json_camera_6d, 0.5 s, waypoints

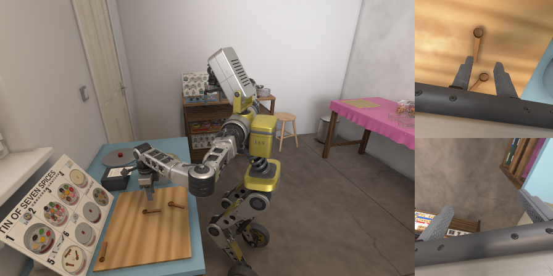R 42 -251 1508, 3 90 44, -81 28 -52, 110. L -241 242 934, 3 90 44, -7 -43 90, 36. Base. Camera 1508, -4 -90 -43
{"right": {"position": [0.042, -0.251, 1.508], "rotation": [0.587, 0.335, -0.737, -0.809, 0.281, -0.516], "gripper": 0.110}, "left": {"position": [-0.241, 0.242, 0.934], "rotation": [-0.997, 0.056, -0.047, -0.067, -0.433, 0.899], "gripper": 0.036}, "base": [0.000, 0.000, 0.000]}

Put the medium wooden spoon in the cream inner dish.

{"right": {"position": [0.042, -0.251, 1.508], "rotation": [0.587, 0.335, -0.737, -0.809, 0.281, -0.516], "gripper": 0.110}, "left": {"position": [-0.239, 0.253, 0.919], "rotation": [-0.993, 0.075, -0.087, -0.111, -0.430, 0.896], "gripper": 0.036}, "base": [0.000, 0.000, 0.000]}
